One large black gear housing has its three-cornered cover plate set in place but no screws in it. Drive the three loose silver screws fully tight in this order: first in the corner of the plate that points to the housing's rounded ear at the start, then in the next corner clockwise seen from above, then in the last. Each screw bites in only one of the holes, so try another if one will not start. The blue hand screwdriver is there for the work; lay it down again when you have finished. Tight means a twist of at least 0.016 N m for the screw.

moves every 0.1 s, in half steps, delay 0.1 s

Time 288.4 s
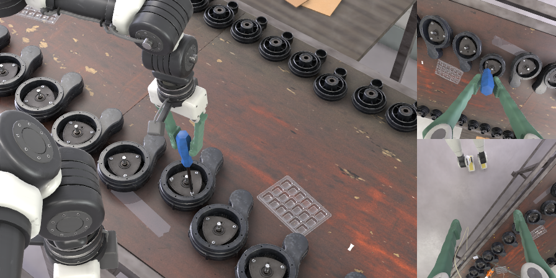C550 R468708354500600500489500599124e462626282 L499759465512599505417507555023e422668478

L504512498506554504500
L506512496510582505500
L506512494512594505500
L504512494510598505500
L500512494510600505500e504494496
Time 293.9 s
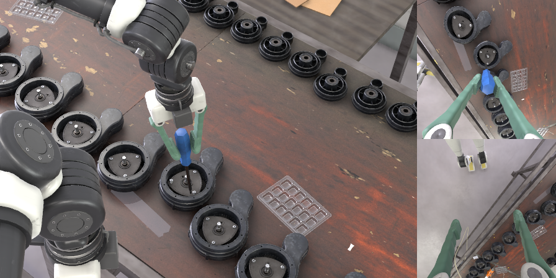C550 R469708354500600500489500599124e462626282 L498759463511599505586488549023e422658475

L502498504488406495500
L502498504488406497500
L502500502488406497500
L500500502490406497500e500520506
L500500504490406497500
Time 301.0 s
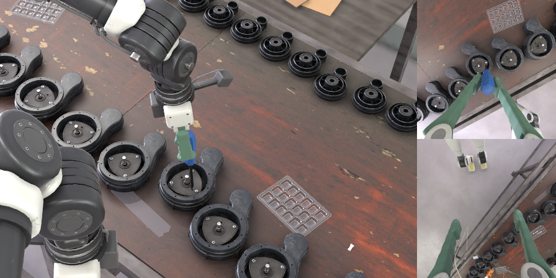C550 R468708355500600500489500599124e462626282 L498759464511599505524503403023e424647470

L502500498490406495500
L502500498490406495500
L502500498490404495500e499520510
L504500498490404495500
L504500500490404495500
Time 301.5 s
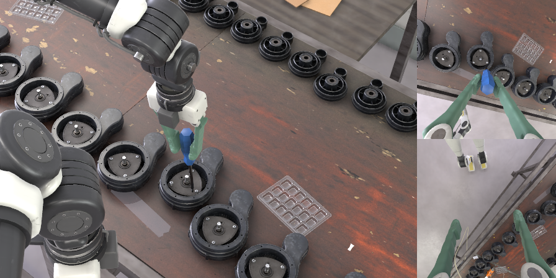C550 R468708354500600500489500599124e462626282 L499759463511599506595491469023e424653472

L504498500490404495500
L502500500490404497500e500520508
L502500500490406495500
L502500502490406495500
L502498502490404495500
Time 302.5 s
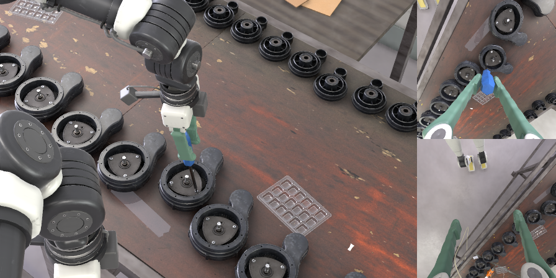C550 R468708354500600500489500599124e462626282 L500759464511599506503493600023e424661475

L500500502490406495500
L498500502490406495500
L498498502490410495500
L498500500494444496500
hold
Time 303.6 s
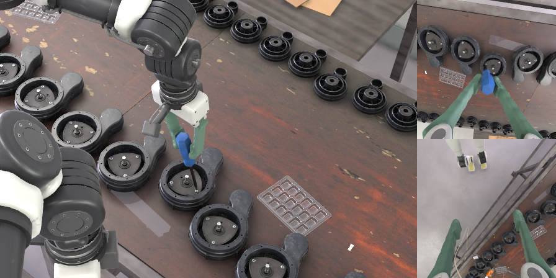C550 R468708354500600500489500599124e462626282 L500759464511599506424504565023e423663476

L500508502e504494496
L500506500
hold
hold
hold
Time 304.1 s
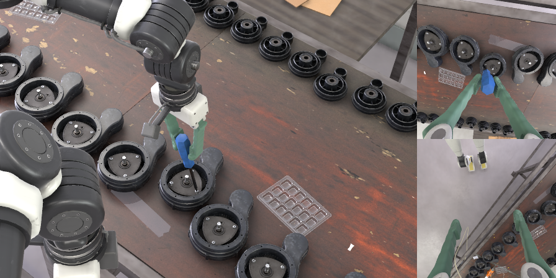C550 R468708354500600500489500599124e462626282 L499760465511599506424504565023e424663476

L500506502500510500500
L502510502502524502500
L502510502506552504500
L504510502508582506500
L504510504508594506500
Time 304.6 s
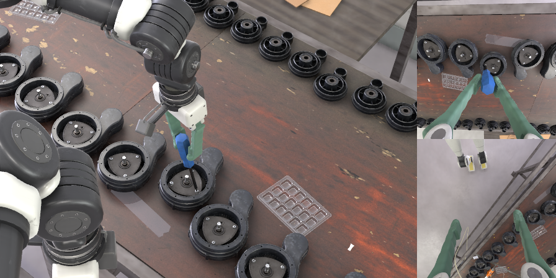C550 R468708354500600500489500599124e462626282 L499760465511599506440501580023e424662475

L508510502510596505500
L508510498510596505500
L508510494510598505500e510494491
L506510492510600507500
L502510494508602508500
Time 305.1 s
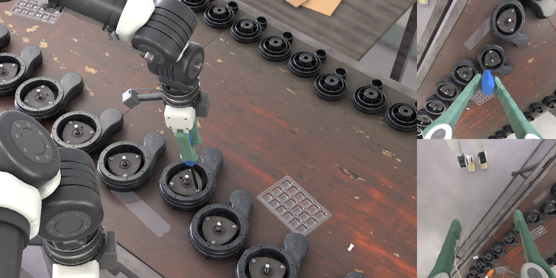C550 R468708354500600500489500599124e462626282 L501760464511599507525491596023e426657473

L498510498508602508500
L496510500508602506500
L496510500510600505500
L498510502510600505500e500490496
L498510502510600507500e500490496
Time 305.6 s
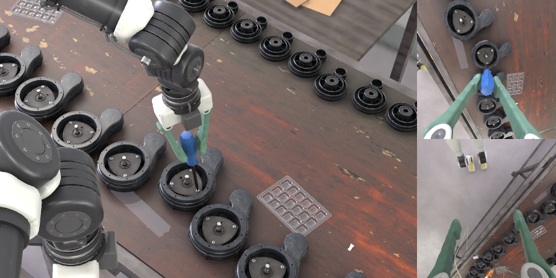C550 R468708354500600500489500599124e462626282 L501761463511599506593487534023e426652470

L498510502510602507500
L498510500510602505500
L498510502510600505500
L498508504510600505500
L498508504508602508500
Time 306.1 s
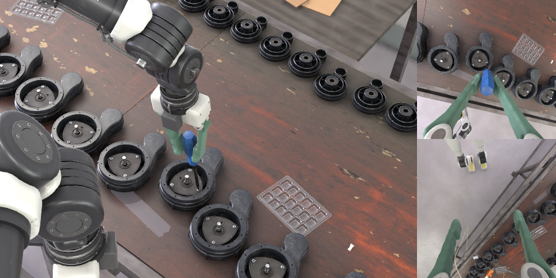C550 R468708354500600500489500599124e462626282 L500761463511599507582495443023e427647467

L498508502510602507500
L500508502510600505500
L500508504508600506500e503488490
L500508504508602508500e505488488
L500508504510602507500
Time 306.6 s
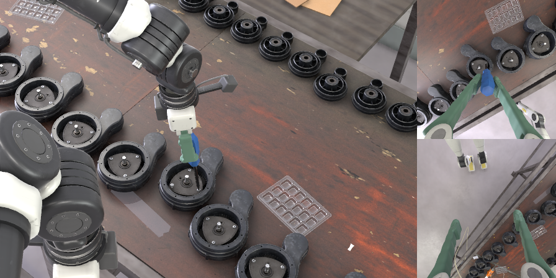C550 R468708354500600500489500599124e462626282 L499761464511599507491507401023e429640462

L502508502510600505500
L502508504510600505500
L502508504510600507500
L504506504510596507500
L504506502510594505500e511494485
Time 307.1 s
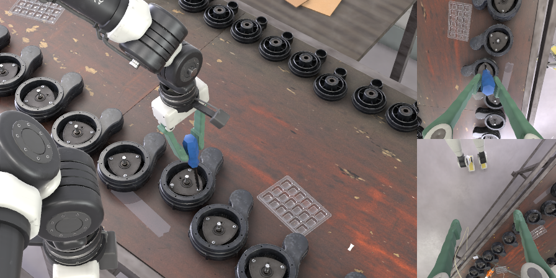C550 R468708354500600500489500599124e462626282 L500761465511599506419512442023e431636457

L504506502510592505500e504502498
L504506502508592506500e502504500
L504500502506572504500e500502502
L502492500504536502500e492500508
L502486500498486498500
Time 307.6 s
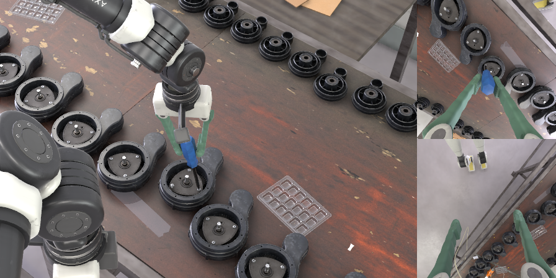C550 R468708354500600500489500599124e462626282 L500761465510599506402509520023e433635454

L496492498494436496500
L496496498490410495500
L496500500490402495500
L498500500490400495500
L498502498490400495500
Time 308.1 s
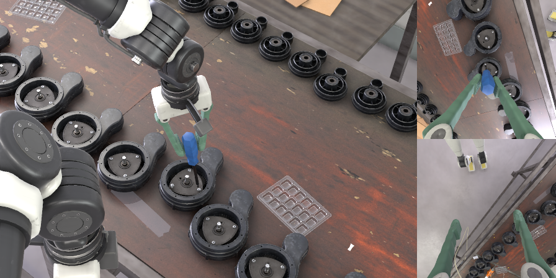C550 R468708354500600500489500599124e462626282 L500759465510599506407512464023e429638460

L498500496490400493500
L498500496492400492500e489522523
L498500496490402495500
L498500498490404495500
L500500498490404495500
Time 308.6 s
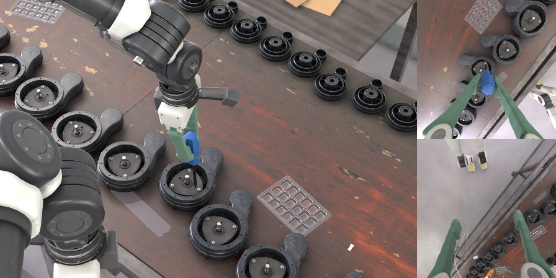C550 R468708354500600500489500599124e462626282 L499759464511599507477509403023e427643465

L502500496490404495500
L502500496492404494500
L502500496492404494500e499526514
L502500496490404493500
L502500500490402493500
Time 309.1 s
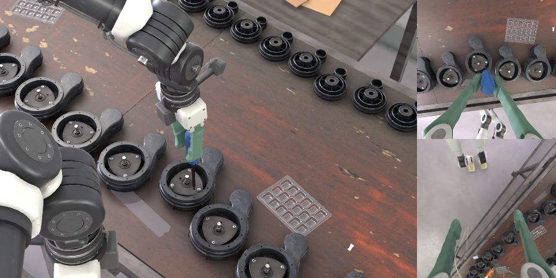C550 R468708354500600500489500599124e462626282 L500759463510599507570498429023e426650470

L502500500490404495500
L504500498492404494500
L504500498492404494500
L504500500492404492500
L502498502490404493500
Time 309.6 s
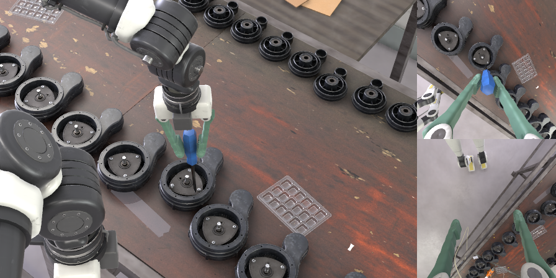C550 R468708354500600500489500599124e462626282 L501759463510599507598489514023e426654471

L502500502490404493500e500520508
L502500502492402494500
L502500502492404494500
L502498502490404493500
L500498502490404493500e496518508
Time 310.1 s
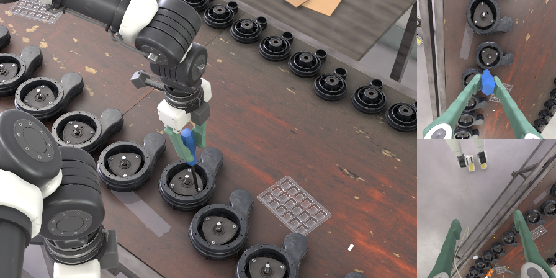C550 R469708354500600500489500599124e462626282 L502759463510599508547489588023e427658473

L500500502492404492500
L500500504492404494500
L500500502490404493500
L500500502492404492500
L498500502492404492500e498516506
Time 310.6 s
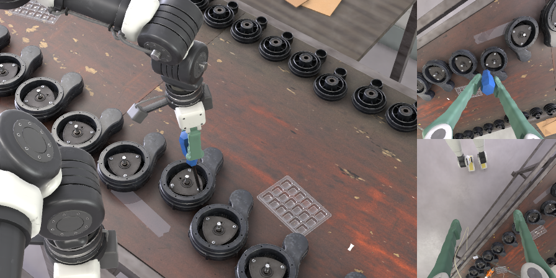C550 R468708354500600500489500599124e462626282 L502759464510599508466496594023e426661474

L498498502494428494500
L498500502496468498500
hold
hold
hold
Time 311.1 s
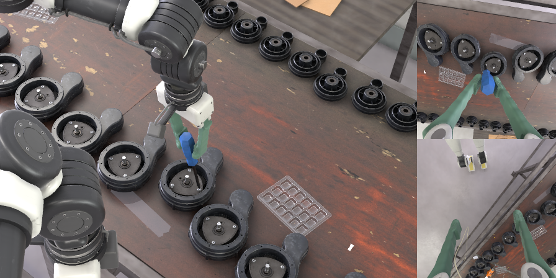C550 R468708354500600500489500599124e462626282 L501759464509599508424502565023e426664475

L500500500
L498502502
L498504504e500494498
L498506504e498488498
L498506502
L500506500
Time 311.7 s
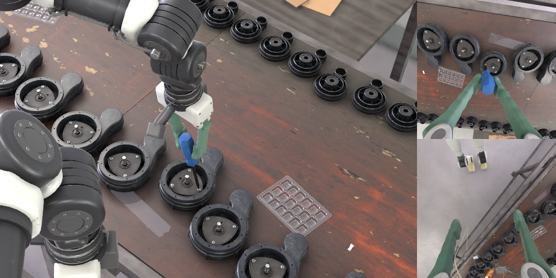C550 R468708354500600500489500599124e462626282 L501760465509599508425502566023e426662474

L500506502
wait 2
L500502500
hold
L500506500502508500500
L500510502504524502500
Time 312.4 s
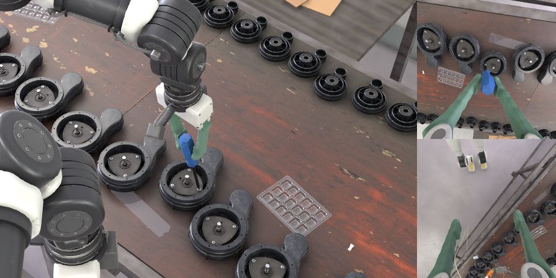C550 R468708354500600500489500599124e462626282 L501761465510599508425502566023e426662474

L502510504506554504500
L502510506506580508500
L504510504509592510500
L508510502508596508500
L510510497508598508500
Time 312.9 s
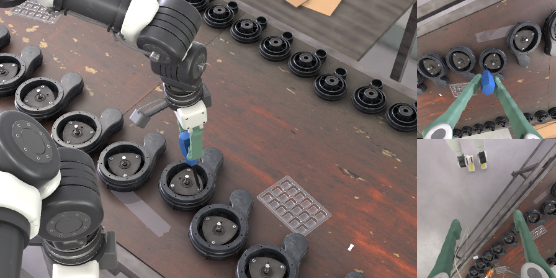C550 R468708354500600500489500599124e462626282 L501761466509599508471495595023e427660473

L508510496508598508500e508492492
L506510494508600508500e506494494
L502510494508600508500
L500510498508600508500
L498510500508600508500
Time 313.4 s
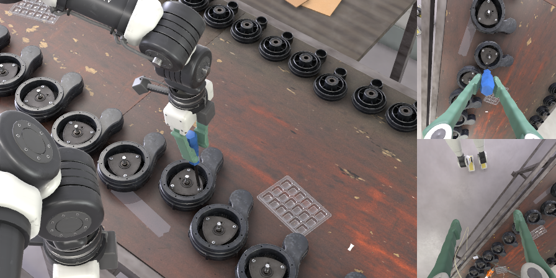C550 R468708354500600500489500599124e462626282 L503761464510599508567487574023e429654469

L496510500508602508500
L496510500510602507500
L498510502510600507500
L498510502509600510500e504490492
L498508502509600510500
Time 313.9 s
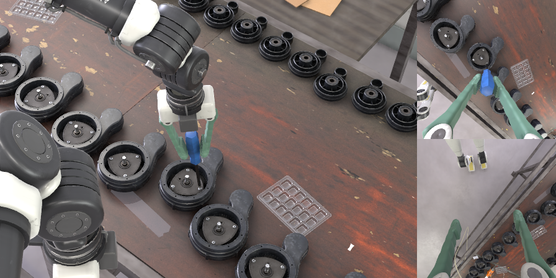C550 R468708354500600500489500599124e462626282 L502761464510599508599490497023e429649467

L496508502508600508500
L498508502508600508500
L498508504508602508500
L500508504508602508500
L500508504508600508500
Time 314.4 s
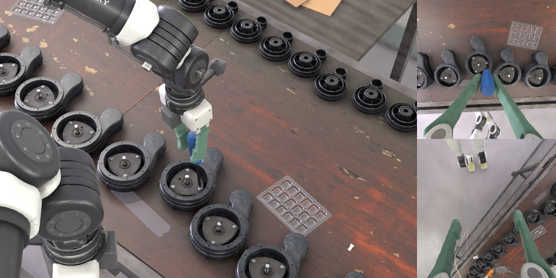C550 R468708354500600500489500599124e462626282 L501761465509599508555502417023e430644463

L500508504508600508500
L500508504510600507500
L500508504510600507500
L500508504508600508500
L502508504508598508500e511490481
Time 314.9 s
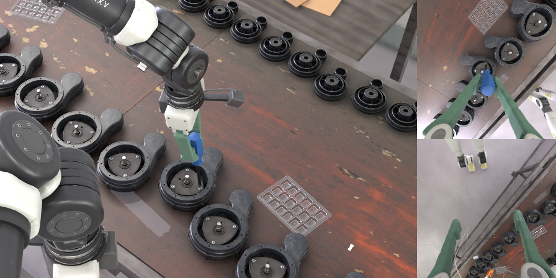C550 R468708354500600500489500599124e462626282 L501761465510599508465511407023e433638458

L502508504510596507500e509494487
L502508504510594507500e508500494
L504508504508592508500e504504500
L504506502508592508500e502506502
L504506502508592508500e502506502
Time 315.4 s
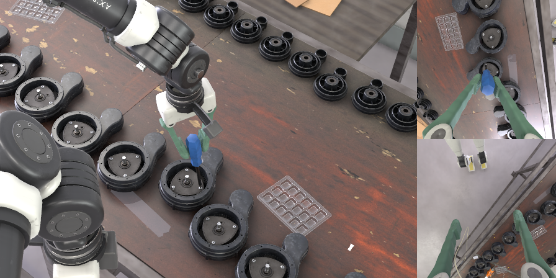C550 R468708354500600500489500599124e462626282 L502761466509599508405511471023e434636454

L504502500506574506500e500504504
L502492500502538502500
L502488500498492498500e481510525
L498492500494442494500e478534545
L494496500492410494500e482534539
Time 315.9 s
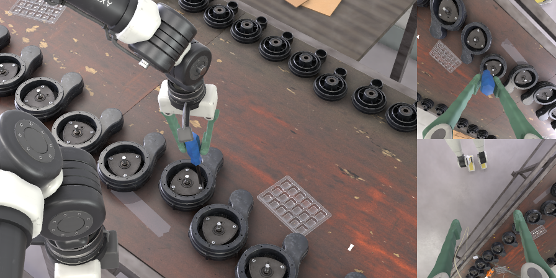C550 R469708354500600500489500599124e462626282 L502760466510599508401509510023e431640460

L496498500492402492500
L498500498492400492500
L500500496492400492500
L498502498490400495500
L498500498490400493500e495524518
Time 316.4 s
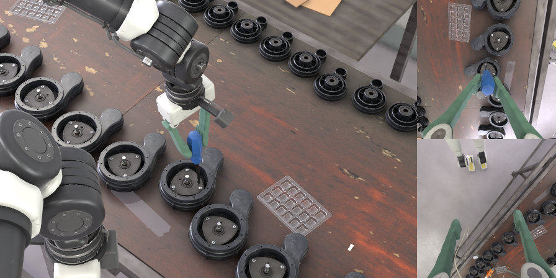C550 R468708354500600500489500599124e462626282 L502759465509599508435512425023e429646465

L498500498492402492500
L500502496492404492500
L502500496492404492500
L500500496492404494500e501522510
L502500496492404494500
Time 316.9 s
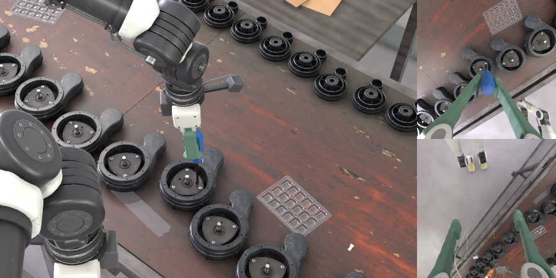C550 R468708354500600500489500599124e462626282 L501759465509599508514507401023e428650468

L502500498492404494500
L504498498494406492500
L502500498494410494500
L502500498494416494500
L504500500494414492500
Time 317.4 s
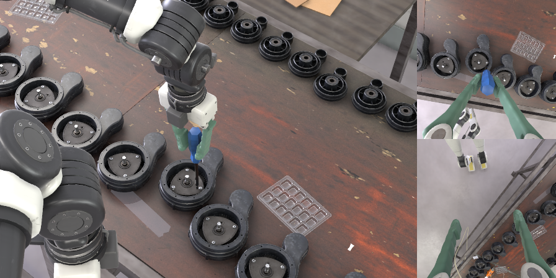C550 R468708354500600500489500599124e462626282 L502759464508599508586497449023e429654469

L504500500494408492500
L502500500492406492500
L504500500492404492500
L504500502494404494500
L504498502494404494500e504518504
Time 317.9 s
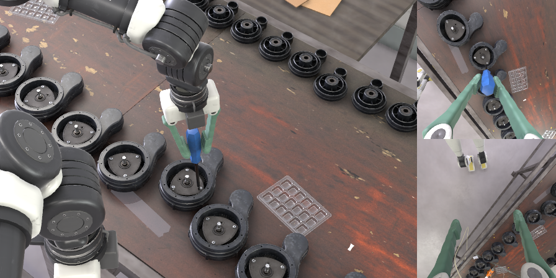C550 R468708354500600500489500599124e462626282 L503760464508599508593490534023e429658471

L502498502494404492500
L500500502492404492500
L502500504494404492500
L502498504494402492500
L500498502494402492500e500516504
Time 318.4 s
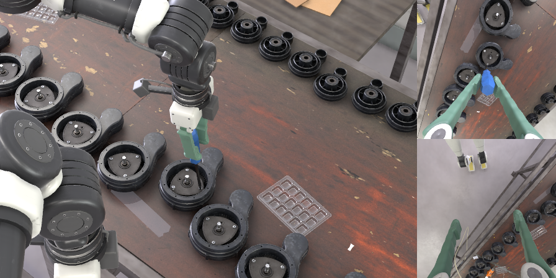C550 R468708355500600500489500599124e462626282 L504759465507599508519490598023e430662471

L498500502494404492500
L500500504494404492500
L500498504492404492500
L498500502494414494500e500514504
L500500500498448496500
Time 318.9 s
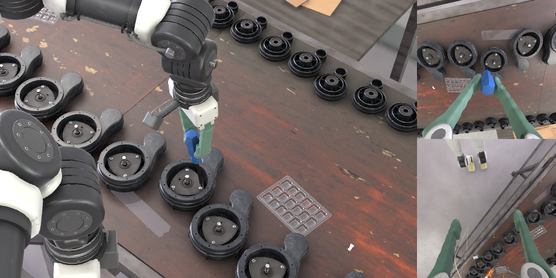C550 R468708354500600500489500599124e462626282 L504759466507599508434498575023e430666473

hold
hold
hold
L498502502
L498504502
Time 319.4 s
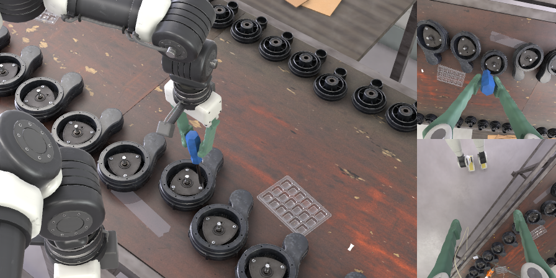C550 R468708354500600500489500599124e462626282 L504759466507599509423500564023e430666473

L498504502e498492500
L498504502e498486498
L500506500e500492498
L498510500e502498498
Le500492498
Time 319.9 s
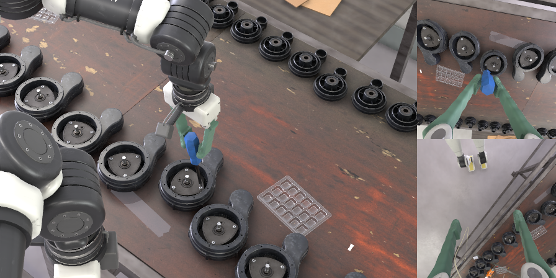C550 R468708354500600500489500599124e462626282 L503761466507599509423499564023e430665472

L500506500
hold
L500506502498500500500
L500506502
hold
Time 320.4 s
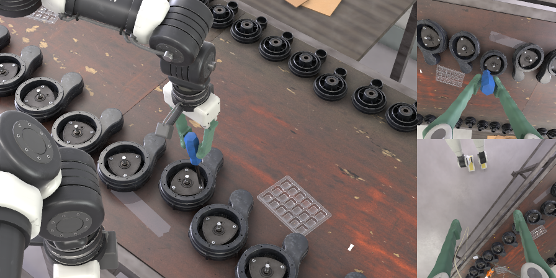C550 R468708354500600500489500599124e462626282 L503761466507599508423500564023e430664472

L502502500
L502496500
hold
hold
L498498500
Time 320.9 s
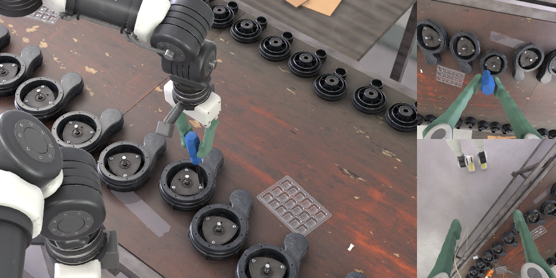C550 R469708354500600500489500599124e462626282 L504760466507599508423500564023e430663472

hold
hold
L500500500
L498502500
L498504500
L500508498
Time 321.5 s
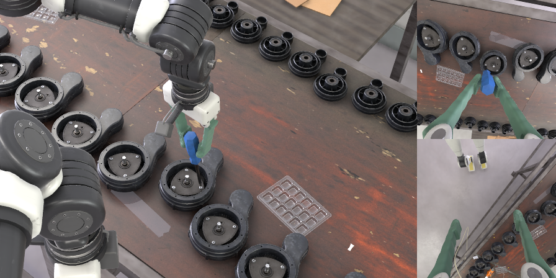C550 R468708354500600500489500599124e462626282 L503761466507599508423500564023e429664472

hold
hold
hold
L500506502500508502500
L500510504502524502500
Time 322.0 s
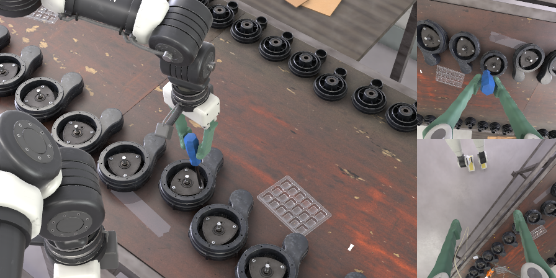C550 R468708354500600500489500599124e462626282 L503761466507599508425500566023e430664472

L498510504504554504500
L500510504506580508500
L502510504507592510500
L506510504506596508500
L508510502506596508500
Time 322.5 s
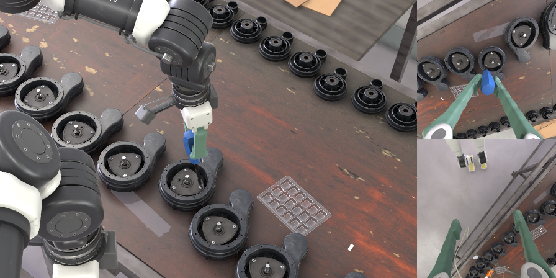C550 R468708354500600500489500599124e462626282 L503761466507599508478493597023e430661471

L508510498506598508500
L508510496506600508500
L504510498506600508500
L500510500507600510500
L496510500506600508500
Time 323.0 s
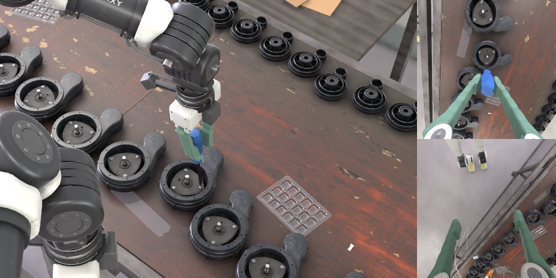C550 R468708354500600500489500599124e462626282 L505761465507599508565489575023e432655467

L496510502506600508500e500490496
L496510502507600510500
L498510502507600510500
L498510502506600508500
L496510502506600508500
